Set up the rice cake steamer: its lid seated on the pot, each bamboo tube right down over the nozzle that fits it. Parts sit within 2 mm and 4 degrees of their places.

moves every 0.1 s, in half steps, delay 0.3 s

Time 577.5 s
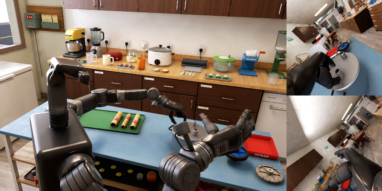C524 R558573395525488596594478473096t515488623i521606624m504606625r487607622l472604602e512659330 L556662542533594489408535520023t515480624i515427625m507456570r490459561l478460555e441632555

Lr500500501l500500502
Lm500500501l500500502
hold
Lt500501500i500498500
Lt500508502i500490502m499499512r500501505l501501501
Lt500519501i502482501m498488532r499499525l502503513
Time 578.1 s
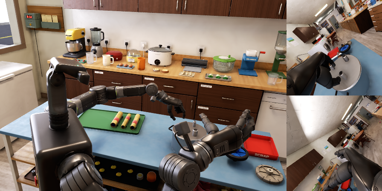C524 R558573395525488596594478473096t515488623i521606624m504606625r487607622l472604602e512659330 L555656542533594489408535520024t515480624i515426625m507457574r490460566l478460559e440630555

Lt500526499i505474499m497460546r497473550l499491538
Lt500524497i505479497m497441536r497444549l493460547
Li504487497m500457518r499443528l491434527
Lm501476502r500463506
Lm501489500r500481498l499472493
Li500499500l501492496
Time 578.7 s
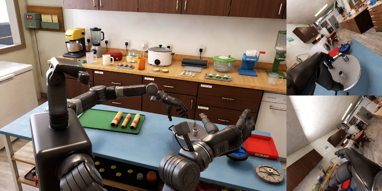C524 R558573395525488596594478473096t515488623i521606624m504606625r487607622l472604602e512659330 L555656542533594489408535520080t515505624i520399625m503421623r488436617l477452599e440630555

hold
Lt500496501i500503501m500501500r500500499l500501500
L489500505t500488502i500513502m500507500r500507500l500504502
L479502512t500483502i500516502m500512500r500512500l500507504
L459508526t500486501i500513501m500511500r500513500l500510504
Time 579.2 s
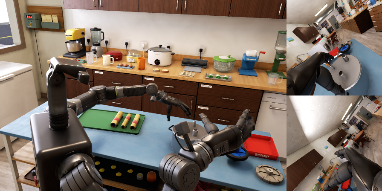C524 R558573395525488596594478473096t515488623i521606624m504606625r487607622l472604602e512659330 L555656542533594489408535520096t515512623i521394624m504394626r487394622l472397603e440630555

L439512540t500489500i500510500m500511500r500512500l500511503
L420518552t500490500i500509500m500512500r500512500l500509502
L407522558500500502500t500495500i500508500m500512500r500511500l500507500
L401526562t500496500i500503500m500505500r500505500l500504500e410508518
L401524562t500498500i500503500m500505500r500503500e412508513
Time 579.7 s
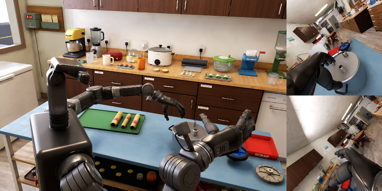C524 R558573395525488596594478473096t515488623i521606624m504606625r487607622l472604602e512659330 L547658547533594489408535520069t515494625i521412626m504407625r487409621l473410609e433631558

L403524562498500502500e413508507
L401526562i500502499m500502499e417504503
L403526562t500501500m500501500e422500500
L401526564t500498500i500501500m500501500e424498496
L403526562500500502500t500491499i500504500m500503500
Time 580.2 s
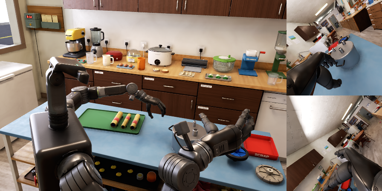C524 R558573395525488596594477473096t515488623i521606624m504606625r487607622l472604602e512659331 L523665563532594489408534519052t515487625i521420626m504419626r487419622l473418609e409634562

L405524562500500502500t500499500i500499500m499500500
L405526562m500499500
L403526564500500502500t500504500m500499500
L403524562
L401526562500500504500
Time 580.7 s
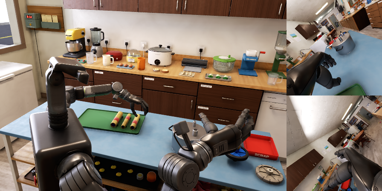C524 R558573395525488596594477473096t515488623i521606624m504606625r487607622l472604602e512659331 L498672579531594489408533519045t515482624i521423625m504422625r487420622l473418609e390634561

L405524562
L405526562
L411524557
L420522552500500502500
L440516538
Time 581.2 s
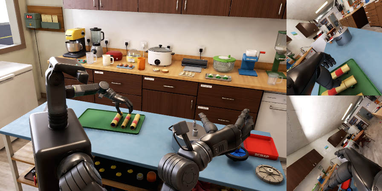C524 R558573395525488596594477473096t515488623i521606624m504606625r487607622l472604602e512659331 L472678595530595489407532519051t515486624i521420625m504421625r487420622l473418609e379631558

L461510524
L483504512
L495500506
hold
L502498498
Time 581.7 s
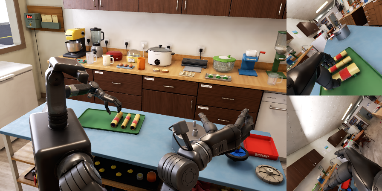C524 R557573395525488596594477473096t515488623i521606624m504606625r487607622l472604602e512659331 L454684607530595488407531519051t515486624i521420625m504421625r487420622l473418609e377631557

hold
L502502498
L504510496
L511522493
L515534492500498502500
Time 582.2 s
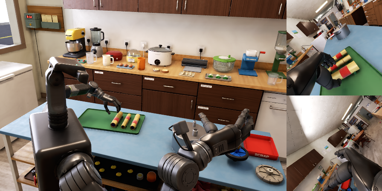C524 R558573395525488596594477473096t515488623i521606624m504606625r487607622l472604602e512659331 L453684607529595488407531519051t515486624i521420625m504421625r487420622l473418609e377631558

L517542492
L517542492
L515536494t500496500i500504500m500504500r500504500l500504500
L509526495t500495500i500505500m500505500r500505500l500505500
L506516497t500495500i500505500m500505500r500505500e508500503
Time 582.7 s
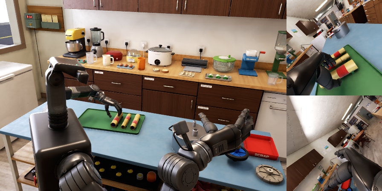C524 R557573395525488596594477473096t515488623i521606624m504606625r487607622l472604602e512659331 L455691606529595488406530518051t515486624i521420625m504421625r487420622l473418609e379633558

L504510498t500499500i500501500m500501500r500504500l500504500
Lt501489498i500505499m500503499r500503500
Lt500498500i500502500m500502500
L500498498t500491499i500505500m500503500r500505500l500505500
Lt501481495i499510498m500506499
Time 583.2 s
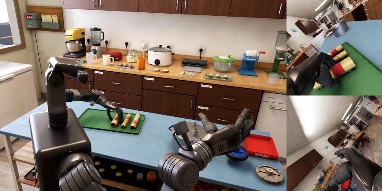C524 R558573395525488596594477473096t515488623i521606624m504606625r487607622l472604602e512659331 L458697605529595488407530518041t515481624i521425625m504426625r487425622l473423609e381635558

Lt503467488i499517495m500509497r500505499
Lt504465486i499519495m500510497r501506498
Lt504465486i500521494m500512496r501507498l500502500
L500488500r501506499l500503500
L500472500l500502500
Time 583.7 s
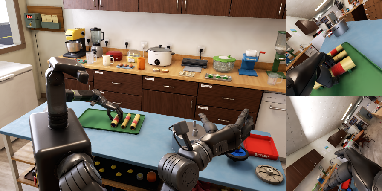C524 R558573395525488596594477473096t515488623i521606624m504606625r487607622l472604602e512659331 L458697605529595489406530518033t515475624i521428625m504428625r487428622l473429609e381635558

L498448502
L496426500
L496426500
L498442500
L500468500t500465486i499522494r500506499
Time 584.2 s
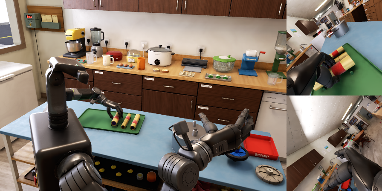C524 R558573395525488596594477473096t515488623i521606624m504606625r487607622l472604602e512659331 L458693605529595489407530518032t517475624i521428625m504428625r488429622l472431609e380634558

hold
hold
hold
hold
hold
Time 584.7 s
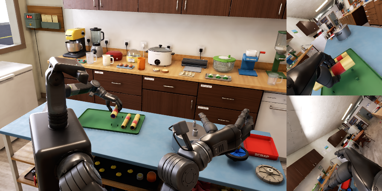C524 R558573395525488596594477473096t515488623i521606624m504606625r487607622l472604602e512659331 L457681605529595489406530518032t517475624i521428625m504429625r487430622l472431609e377630558

hold
L504498498
hold
hold
L502498498t499465486
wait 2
L509492491496500500500
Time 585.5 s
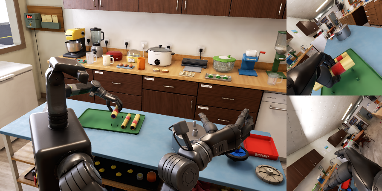C524 R558573395525488596594477473096t515488623i521606624m504606625r487607622l472604602e512659331 L457681605529595489406530518032t517475624i521428625m503429625r487430622l472431609e377630558

L520486482492498499500
L538478466484496498500
L551470453478494498500
L569462439472494499500
L576458434468492499500
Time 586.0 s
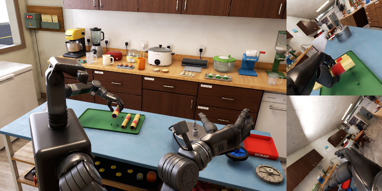C524 R557573395525488596594477473096t515488623i521606624m504606625r487607622l472604602e512659331 L460680603529594485406531516032t516475624i521428625m503429625r487429622l472431609e378630558

L580458430466492498500
L580458428466492496500
L580456428466492496500
L578458430466492498500e525504507
L578458430466492498500
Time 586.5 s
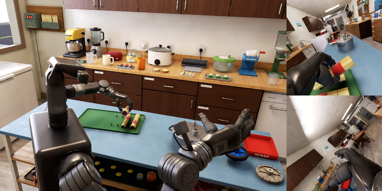C524 R558573395525488596594477473096t515488623i521606624m504606625r487607622l472604602e512659331 L478670586532587462406535501032t516475624i521428625m503429625r487429622l472431609e381632559

L578458428466492496500
L576458428466492496500
L578458428466492498500
L580458428466492498500
L578460428466490496500e544506505
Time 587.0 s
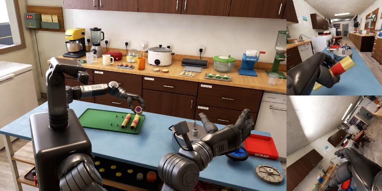C524 R558573395525488596594477473096t515488623i521606624m504606625r487607622l472604602e512659330 L499659567537571441408535484032t516475624i521428625m503429625r487429622l472431609e388634561

L576460428466490496500
L576460428466492498500
L578460426466492498500t499465486m501511497r501507498
L578462428466490498500
L578462430466490496500e565516495
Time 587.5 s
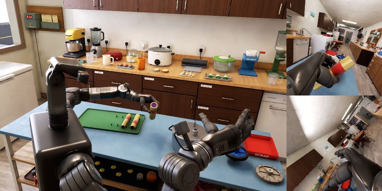C524 R558573395525488596594477473096t515488623i521606624m504606625r487607622l472604602e512659331 L519648548544550425410529467032t516475624i521428625m503429625r487429622l472431609e399636562

L579466436468492497500l500502500e572520490
L588476449466492498500
L596484466466492498500
L604498483468490499500
L607504495468490497500
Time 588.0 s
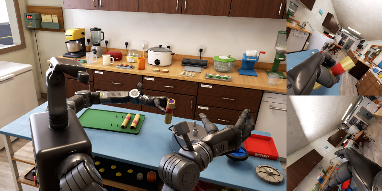C524 R558573395525488596594478473096t515488623i521606624m504606625r487607622l472604602e512659330 L541638530550525417413519454032t515475624i521429625m504429625r487429622l472432609e416639561

L602508501470492497500
L588508503474494497500e587542441
L562504503482494498500e564532451
L536504502488494501500e538520468
L514500503
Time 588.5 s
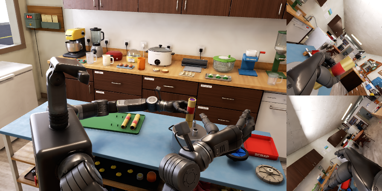C524 R558573395525488596594478473096t515488623i521606624m504606625r487607622l472604602e512659331 L568637526555500417417506445032t515475624i521429625m504429625r487429622l472432609e441648551

hold
hold
hold
hold
hold
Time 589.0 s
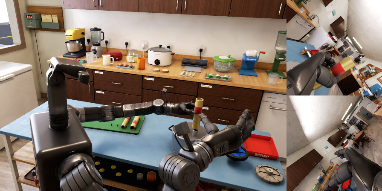C524 R558573395525488596594478473096t515488623i521606624m504606625r487607622l472604602e512659330 L575638527558494418418501442032t515475624i521429625m504429625r487429622l472432609e451653544

hold
L494494501t501465486r500507498
L492494503
L494496503
hold
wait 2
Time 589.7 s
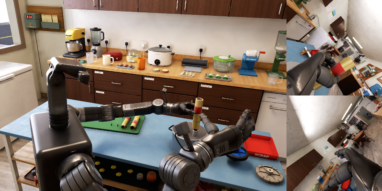C524 R558573395525488596594478473096t515488623i521606624m504606625r487607622l472604602e512659330 L575638527558494418418501442032t515475624i521429625m504429625r487429622l472432609e450653544

L498500500
L498502500
L498506498
L498506498500500498500
L498508498
L498508500
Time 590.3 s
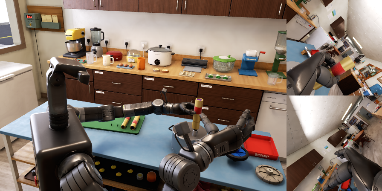C524 R558573395525488596594478473096t515488623i521606624m504606625r487607622l472604602e512659331 L575638527558494418418501442032t515475624i521429625m504429625r487429622l472432609e450653544

L498508500
L498508500
L496508500
L496508502
L498508502
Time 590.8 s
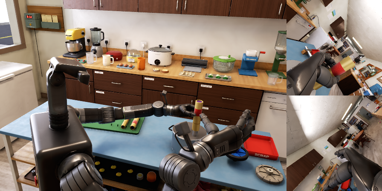C524 R558573395525488596594478473096t515488623i521606624m504606625r487607622l472604602e512659331 L575641526558494418418502442032t515475624i521429625m504429625r487429622l472432609e451656542

L498510502t502465486m501512496l499501500
L498510500
L496510500
L496508500l500499500
L496508502
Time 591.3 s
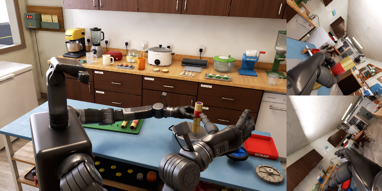C524 R558573395525488596594478473096t515488623i521606624m504606625r487607622l472604602e512659330 L575644526558494418418502442032t515475624i521429625m504429625r487429622l472432609e451658541

L498508500
L498508500m500511496l500502500
L496510500
L496508502
L496508502l501500500
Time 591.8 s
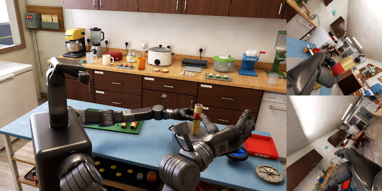C524 R558573395525488596594478473096t515488623i521606624m504606625r487607622l472604602e512659330 L575647526558494419418502442032t515475624i521429625m504429625r487429622l472431609e451660540

L498506502t501468489i500519495m501510497r501506499
L498504502t500485496i500509498m500505499r500503499l500500499
L496502500t500501500i500499500m500499500r500499500l499500500
L496500500l499499500
Lt500501500i500498500m500498500r500498500l500498500
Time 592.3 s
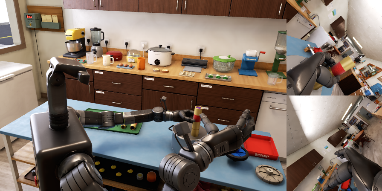C524 R558573395525488596594478473096t515488623i521606624m504606625r487607622l472604602e512659330 L575650526558494418418502442032t515475624i521429625m504429625r487429622l472432610e451661539

Lt500501500i500498500m500498500r500498500l500497500
Lt500503500i500496500m500496500r500496500l500496500
Lt500511500i500491500m500491500r500491500l500487500
Lt500511500i500491500m500491500r500491500l501486500
Lt500508500i500495500m500495500r501493500
hold
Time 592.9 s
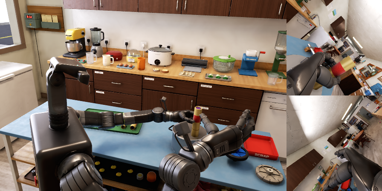C524 R558573395525488596594478473096t515488623i521606624m504606625r487607622l472604602e512659331 L575650526558494418418502442039t515479624i521425625m504425625r487426622l472428609e451662539

Lt500494500i500505500m500505500r501505500l500504500
Lr500505500
Li500505500m500505500r500505500l500504500
Lt500493500i500503500m500502500l500502500
L496498504t500493499i500503499
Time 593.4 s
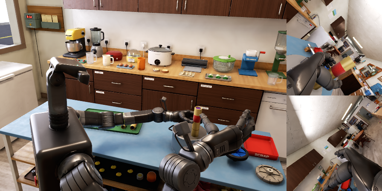C524 R558573395525488596594478473096t515488623i521606624m504606625r487607622l472604602e512659331 L575650526558494418418502442055t515488624i521418625m504418625r488418622l473416609e451662539

L489498511t500499500i500499500m500498500r500498500l500499500
L478500520t500507500i500495500m500495500r500496500l500496500
L459498530502502500500t500511501i500493501m500495500r500495500l500495500
L440498538506502501500t500501500i500501500m500501500r500505500l500505500e446498536
L423496542512504499500t500489499i500506500m500504500e429492547
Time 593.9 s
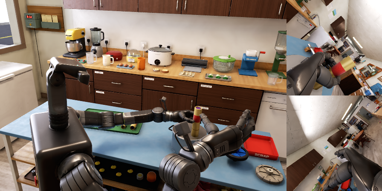C524 R558573395525488596594478473096t515488623i521606624m504606625r487607622l472604602e512659331 L575650527558494418418502442040t515479624i521424625m504423625r488422622l473420609e450662539

L413500545520506500500t500498500i500501500m500501500r500501500l500499500e423488546
L412500547528508501500t500498500i500503500m500505500r500502500l500501500
L412498551536508502500t500490498i500507499m500504499
L414502549538510504500t499500500i500501500m500501500r500502500l500499500
L414502551538510504500t500502500i500501500m500501500l500501500
